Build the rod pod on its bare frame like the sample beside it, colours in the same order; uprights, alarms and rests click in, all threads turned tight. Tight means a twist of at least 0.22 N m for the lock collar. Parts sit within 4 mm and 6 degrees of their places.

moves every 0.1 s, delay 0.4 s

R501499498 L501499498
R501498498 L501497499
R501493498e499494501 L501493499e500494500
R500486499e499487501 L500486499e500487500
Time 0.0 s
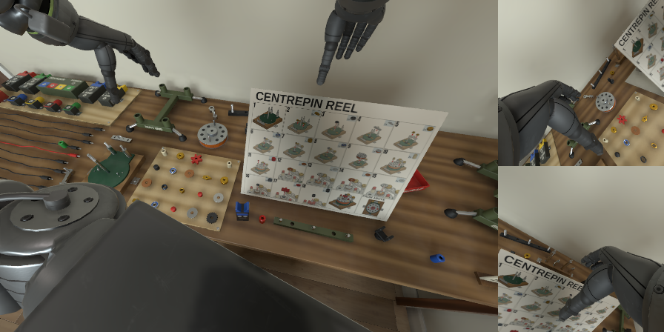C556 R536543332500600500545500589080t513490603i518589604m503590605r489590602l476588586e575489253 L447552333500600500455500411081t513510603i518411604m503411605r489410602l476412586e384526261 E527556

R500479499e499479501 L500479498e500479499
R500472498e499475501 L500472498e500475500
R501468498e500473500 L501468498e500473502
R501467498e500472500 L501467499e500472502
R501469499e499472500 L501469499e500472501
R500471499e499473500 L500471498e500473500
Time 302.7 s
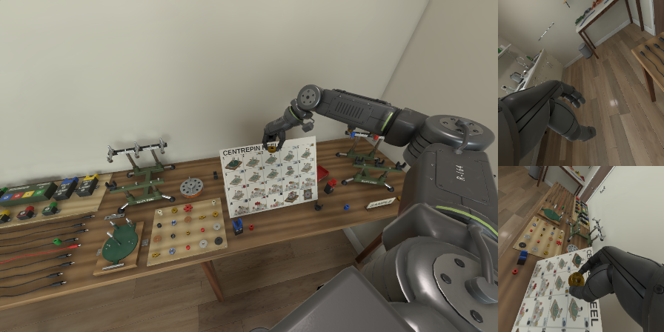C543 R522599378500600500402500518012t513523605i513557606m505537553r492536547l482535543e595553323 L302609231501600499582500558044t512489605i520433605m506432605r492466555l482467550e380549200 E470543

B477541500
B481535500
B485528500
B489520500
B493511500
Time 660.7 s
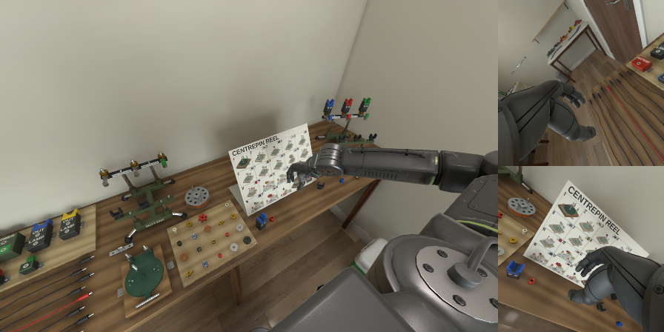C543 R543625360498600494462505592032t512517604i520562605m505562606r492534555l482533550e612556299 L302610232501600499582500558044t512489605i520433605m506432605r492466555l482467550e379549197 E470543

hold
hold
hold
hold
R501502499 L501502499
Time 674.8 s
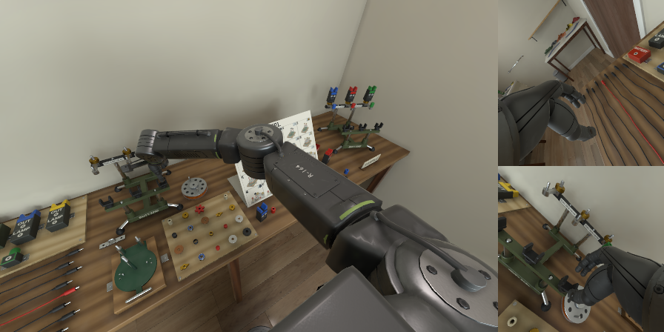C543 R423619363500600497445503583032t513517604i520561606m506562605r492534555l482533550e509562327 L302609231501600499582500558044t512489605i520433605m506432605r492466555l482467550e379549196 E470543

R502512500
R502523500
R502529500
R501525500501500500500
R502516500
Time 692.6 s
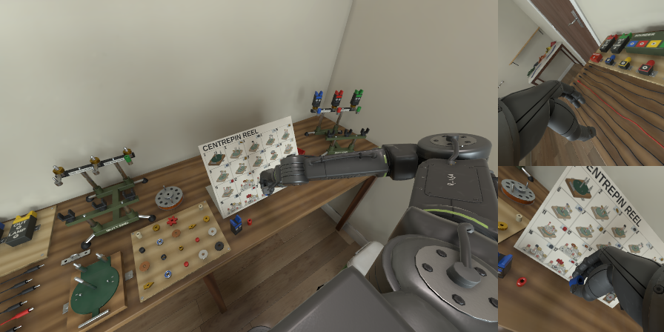C543 R517629355500600499457501590009t512525604i521547605m505548605r491536547l482535543e597560316 L311609241500600498597500523044t512489605i520433605m506432605r492466555l482467550e380551187 E470543

L576499524500543499500
L579499522500542499500
L573500518501537498500
L562500513501530498500
L540500508501520499500
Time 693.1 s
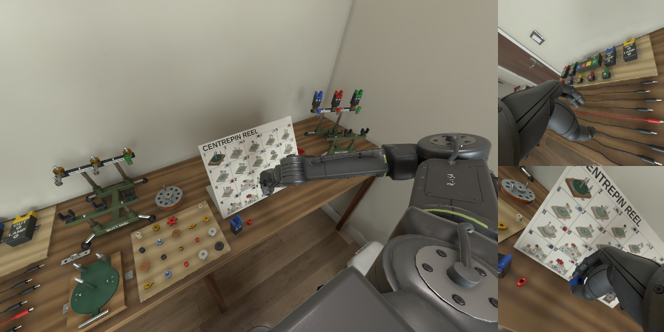C543 R517629355500600499457501590009t512525604i521547605m505548605r491536547l482535543e597560316 L336609254500600499593500464044t512489605i520433605m506432605r492466555l482467550e384555175 E470543

L521500503500510499500
hold
hold
hold
hold
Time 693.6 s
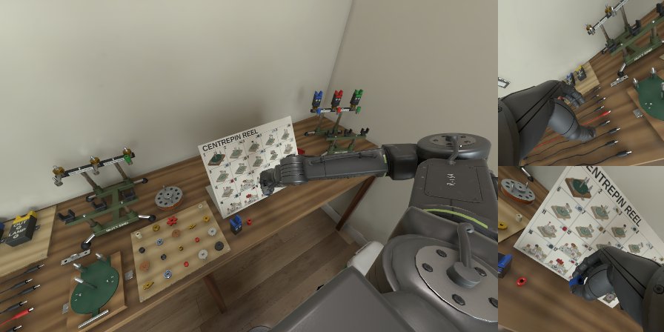C543 R517629355500600499457501590009t512525604i521547605m505548605r491536547l482535543e597560317 L362609261500600499566500424044t512489605i520433605m506432605r492466555l482467550e387557169 E470543

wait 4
B501502499
B503510496
L500500500 B507521490
B511533485
B514543481
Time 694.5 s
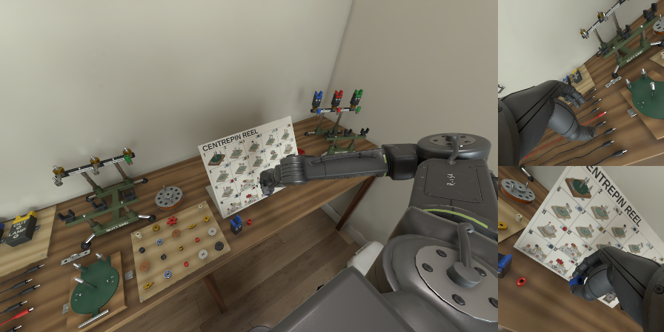C543 R517629355500600499457501590009t512525604i521547605m505548605r491536547l482535543e597560316 L364609261500600499563499423044t512489605i520433605m506432605r492466555l482467550e387557169 E470543

B517551477
B520557474
B522562471
B522564470
L500500499 B522565470
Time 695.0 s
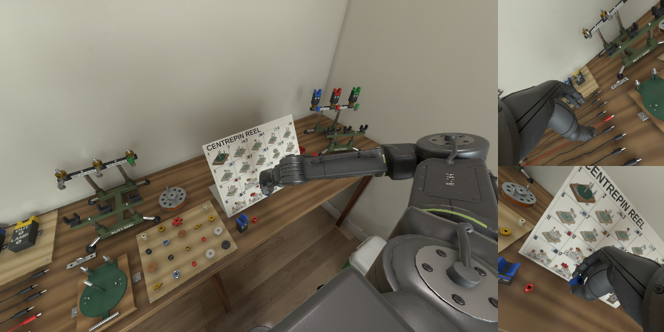C543 R516629355499600499457501590009t512525604i521547605m505548605r491536547l482535543e595560316 L363609261500600499563499423044t512489605i520433605m506432605r492466555l482467550e386557169 E470543

B522563471
B521560473
B518554475
B515547479
B513538483
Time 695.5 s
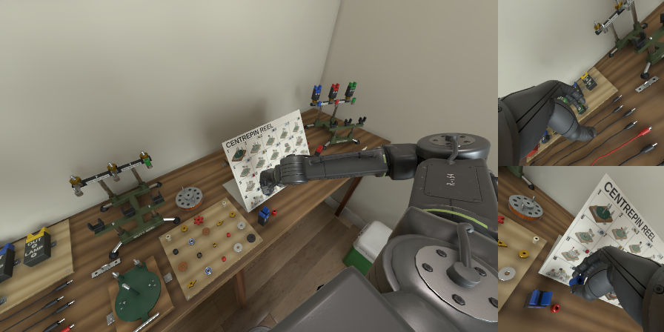C543 R517629356500600499457501590009t512525604i521547605m505548605r491536547l482535543e597560317 L364609262500600499563499423044t512489605i520433605m506432605r492466555l482467550e387557169 E470543

B510527488
B505516492
B503508496
Rt503513496m500495498 B507510496
B516521493
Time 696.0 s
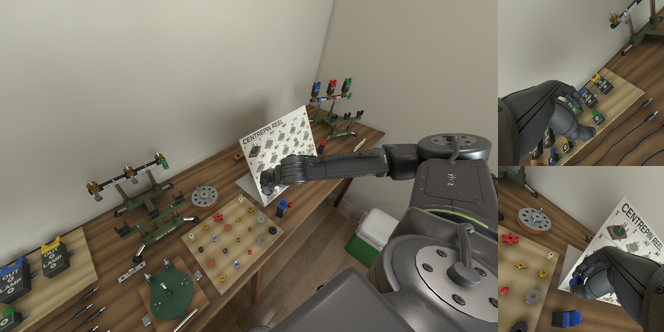C543 R518629356500600499457501590009t512525604i521547605m505548605r491536547l482535543e598560317 L365609262501600499563499422044t512489605i520433605m506432605r492466555l482467550e388557169 E470543

B525534488
B532543484
B535548483
B535547483
B531542485
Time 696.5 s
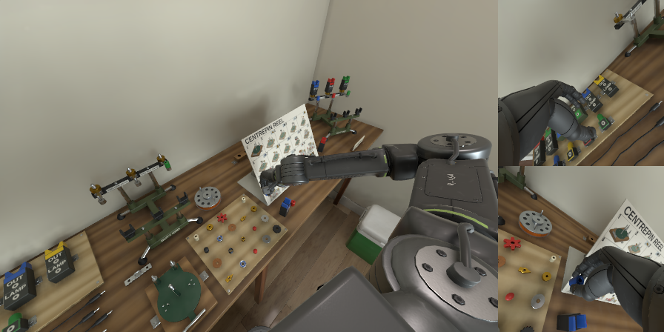C543 R516629356499600499457500590009t513526604i521547605m506548605r491536547l482535543e594560317 L363608262499600499563499423044t512489605i520433605m506432605r492466555l482467550e384557169 E470543

B524533488
B515521492
hold
hold
hold
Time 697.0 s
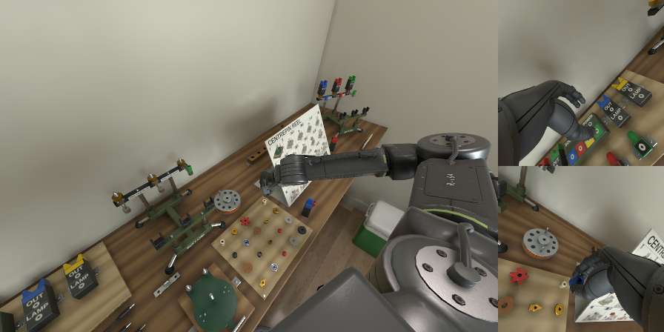C543 R518629355500600499457501590009t513526604i521547605m506548605r491536547l482535543e599560317 L365610262501600499563498422044t512489605i520433605m506432605r492466555l482467550e389557169 E470543

hold
hold
hold
hold
hold
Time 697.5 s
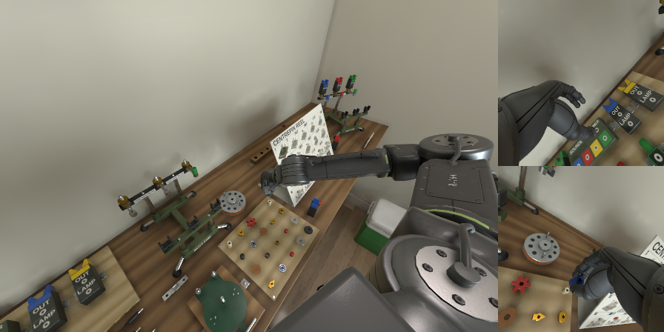C543 R517629355499600499457500591009t513526604i521547605m506548605r491536547l482535543e597560316 L364609261500600499563499422044t512489605i520433605m506432605r492466555l482467550e387557169 E470543

hold
hold
hold
hold
R486492495500498500500
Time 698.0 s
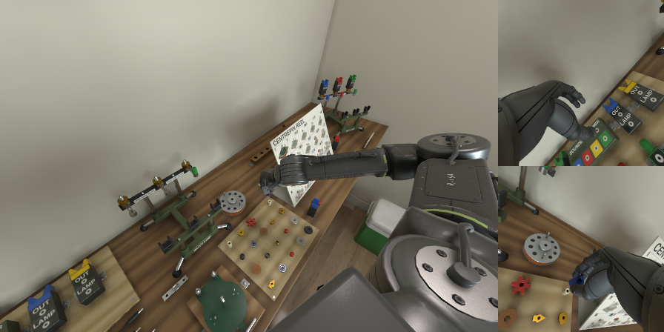C543 R517629355500600499457501590009t513526604i521547605m506548605r491536547l482535543e597560316 L364609262501600499563499422044t512489605i520433605m506432605r492466555l482467550e387557169 E470543

R470483490500497500500
R450473485500495500500t501513496
R437467481500493500500
R429464478500492500500e447492535
R426464477500491500500e438489534
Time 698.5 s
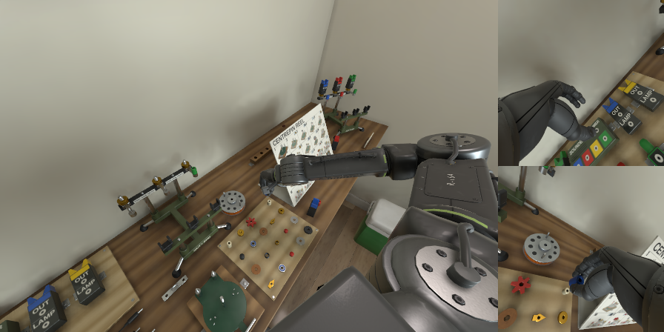C543 R516628355500600499457501590009t513526604i521547605m506548605r491536547l482535543e597560317 L364609262500600499563499423044t512489605i520433605m506432605r492466555l482467550e387557169 E470543

R425465477500491500500e432486531
R424467476500491500500e428486527
R423470476500491500500e424477520
R422473475500491501500e420468512 Le499499501
R421477475500491501500e420468505
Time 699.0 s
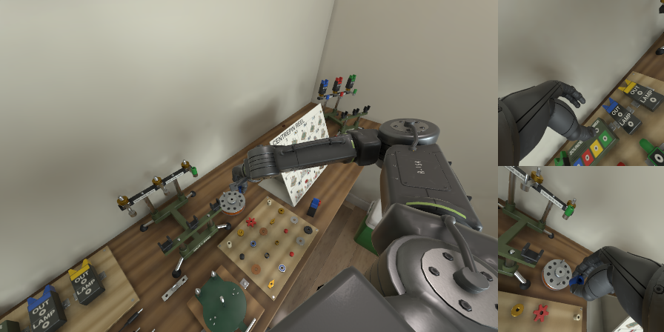C543 R492616348500600499449501586009t513526604i521547605m506549606r491536547l482535543e579558329 L364609262500600499563499423044t512489605i520433605m506432605r492466555l482467550e387557169 E470543

R420482475500491501500e420479498
R419488476500491500500e421491492
R419495476500491501500e421500486
R421501476500491501500e426506481
R426505477500491501500e432509477
